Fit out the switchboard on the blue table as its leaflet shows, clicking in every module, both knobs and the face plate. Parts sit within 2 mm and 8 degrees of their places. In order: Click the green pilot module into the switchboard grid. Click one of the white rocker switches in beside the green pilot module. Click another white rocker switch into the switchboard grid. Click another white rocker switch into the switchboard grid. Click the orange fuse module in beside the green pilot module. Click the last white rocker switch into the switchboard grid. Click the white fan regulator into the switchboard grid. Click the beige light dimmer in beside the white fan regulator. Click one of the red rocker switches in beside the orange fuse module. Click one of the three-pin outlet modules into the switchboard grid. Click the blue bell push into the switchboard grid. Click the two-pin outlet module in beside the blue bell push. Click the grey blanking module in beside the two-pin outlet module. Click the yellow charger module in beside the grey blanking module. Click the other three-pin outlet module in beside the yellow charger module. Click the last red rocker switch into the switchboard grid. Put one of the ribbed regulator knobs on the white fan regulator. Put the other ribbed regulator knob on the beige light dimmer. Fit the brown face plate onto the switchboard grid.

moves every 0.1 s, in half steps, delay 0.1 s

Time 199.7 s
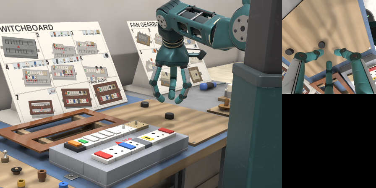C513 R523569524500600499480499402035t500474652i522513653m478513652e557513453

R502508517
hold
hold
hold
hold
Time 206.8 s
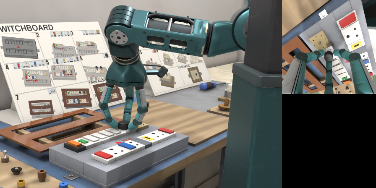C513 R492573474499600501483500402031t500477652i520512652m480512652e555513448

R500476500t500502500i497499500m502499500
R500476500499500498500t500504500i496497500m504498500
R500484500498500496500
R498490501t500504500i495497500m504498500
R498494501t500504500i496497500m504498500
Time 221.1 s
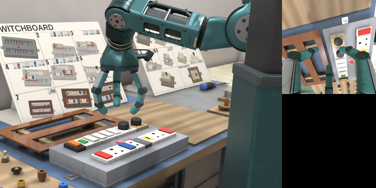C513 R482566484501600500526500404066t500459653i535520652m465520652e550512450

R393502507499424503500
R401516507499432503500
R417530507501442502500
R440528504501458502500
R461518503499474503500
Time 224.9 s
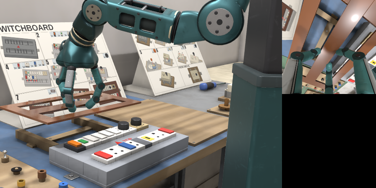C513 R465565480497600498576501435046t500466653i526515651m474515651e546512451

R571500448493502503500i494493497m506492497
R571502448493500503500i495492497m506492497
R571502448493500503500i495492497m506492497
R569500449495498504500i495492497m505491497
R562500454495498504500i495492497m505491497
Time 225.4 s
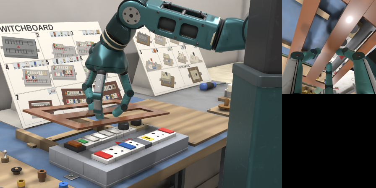C513 R481565467494600493575500434046t500466653i526515651m474515651e563513447

R554502461495496503500i496492497m505491497
R537516471i496492498m505491498
R523530482498498501500i496492498m505491498
R511530490i496492498m504491497
R503518496498500501500t500513496i496492498m504491497
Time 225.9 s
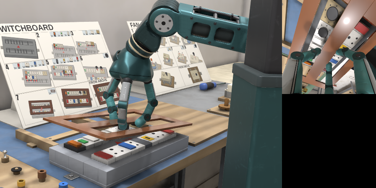C513 R494569458492599490577500436046t500466653i526515651m474515652e578512445

R500506500i496492498m504491497
Ri497491498m504491497
Ri497491498m504491497
Ri497491498m504491497
Ri497491498m503491498
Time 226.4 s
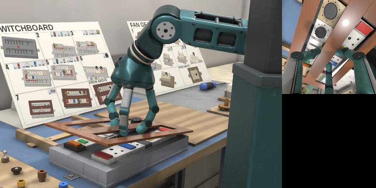C513 R494570458491599489577500436046t500466653i526515651m474515651e578512445

Rt500513495i497491498m503491498
Ri497491498m503491498
Ri497491498m504491498
Ri497491498m504491498
Ri497491498m504491498
R500500500i497491498m504490498
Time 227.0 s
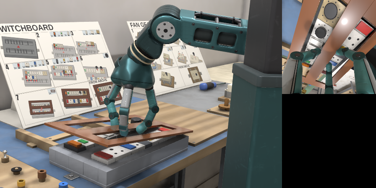C513 R494570458491599490577500436047t500466652i526515651m474515651e578512445

R501500497503500501500i497491498m504490498
R500500496505500502500i497491498m504490497
R501504497i497491498m504490497
R502508499i497491498m504490497
R502508499i497491498m503491498
R502506499i497491498m503491498
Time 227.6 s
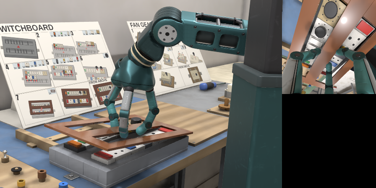C513 R494571457491599492577502436046t500466652i526515651m474515651e579512445

R500504500i497491498m503491498
Ri497491498m504491498
Ri497491498m504490498
Ri497491498m504490497
Ri497491498m504490497
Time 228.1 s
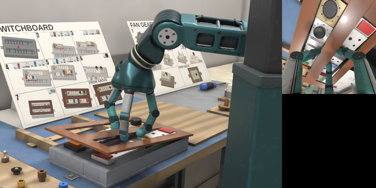C513 R494572457491599492577502436047t500466652i526515651m474515651e579512445

Ri497491498m504490497
Ri497491498m503491498
Ri497491498m503491498
Ri497491498m504491498
Ri497491498m504491498
Ri497491498m504490497
Ri497491498m504490497
Rt500510497i497495499m504494498
Rt500503499i499498500m501498500
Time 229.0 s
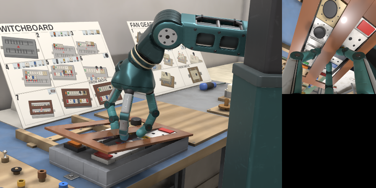C513 R494572457491599492577502436046t500466652i526515651m474515651e579512445

Rt500499500i501500500m499500500
Rt500499500m499501500
Rt500499500i502501500m498501500
Rt500499500m498501500
Rt500499500i503502500m496502500
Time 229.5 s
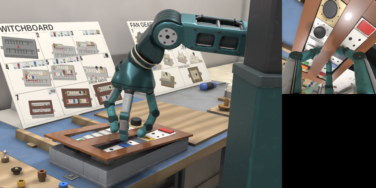C513 R494572457491599492577502436051t500464652i528516652m472516652e579512445

Ri503502501
Rm497502501
Ri503502501
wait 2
Rt500505500i497498501m505497500
Rt500511500i491495501m510494500
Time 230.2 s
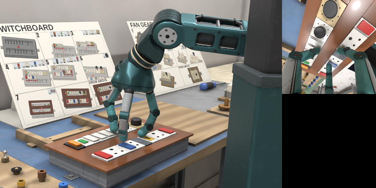C513 R494572457491599492577502436056t500463652i530517652m468519653e579512445

R500500500501500497500t500512500i490494500m511494500
Rt500512500i489494500m511494500
R496498500503500496500t500512500i489494500m511494500
R496498502505500496500t500505499i498499499m503498499
R496496502505498496500t500508497i490494495m511494495
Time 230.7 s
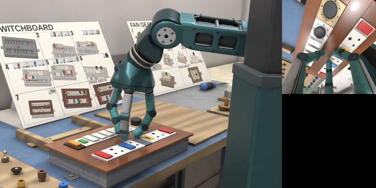C513 R494572457492599493577501436024t500480653i517510653m482511653e578512446

R498498501505500496500t500502500i497498500m503499500
R496498502506500495500t500502501m502499501
R496500500506500495500i501501501
R496500502504500494500t500510496i488493493m512493493
R496502502502500495500t500502500i499500500m501499500
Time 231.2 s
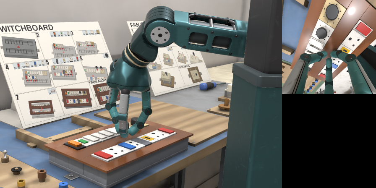C513 R493571458497600498577501436013t500485652i512507652m487508652e575512447

R496500502503500496500t500505498i494496497m507496497
R498500501504500498500t500510494i486492491m514492491
Rt500497501i504502502m497502502
R500502500t500495503
R500508500i505503503
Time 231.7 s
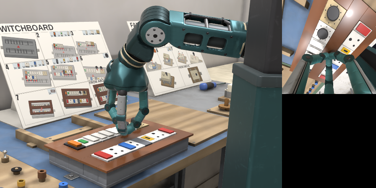C513 R493572458500600500577500436002t500490650i508504650m492505650e572513447

R500512500
R500516500
R500518500
R500522500
R502528499
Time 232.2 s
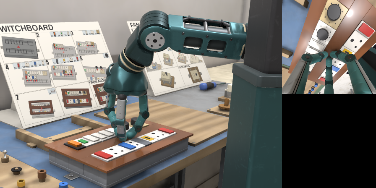C513 R492574458499600500577501436009t500488652i511506652m489506652e572512447

R502528499
hold
Rt500498501m499501501
Rt500501499i498499499m502499499
R502522499t500503499i496498498m504498498
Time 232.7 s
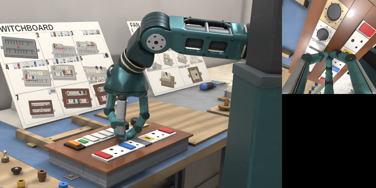C513 R492574458498600501577502436009t500488652i511506651m489506651e572513447

R502502499t500495500i503502500m497502500
R504476498t500480502i517510502m483510502
R504450498t500470502i527515502m473516502
R506434495t500476500i523513501m477513501
R514422489t500487500
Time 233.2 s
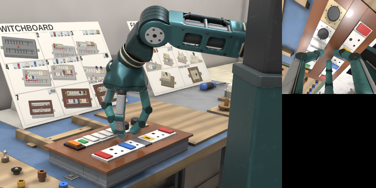C513 R492568458499600500577500436051t500465653i528516652m472516652e573513447

R523414482
R528408475i502501500
R531414472
R527446478
R518480487
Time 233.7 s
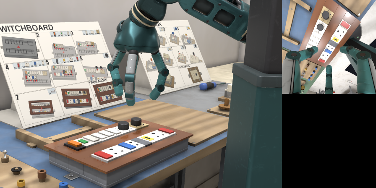C513 R498548453499600500577501436070t500457653i537521652m463521652e574512448

R508498494
hold
hold
hold
hold
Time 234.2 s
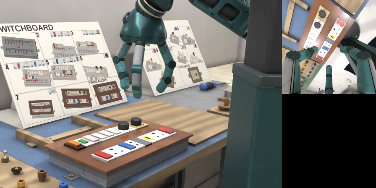C513 R500546451500600500577500436070t500457653i537521652m463522652e575512449

R502500499
hold
hold
hold
hold
